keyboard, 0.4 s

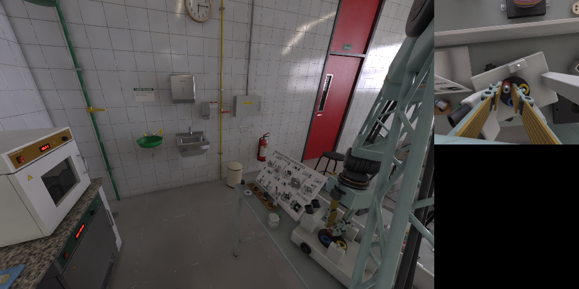R 527 588 474, 0 100 0, 9 0 -100, 29. Base. Camera 713, 0 37 93, 100 0 0

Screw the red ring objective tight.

> q16 x14
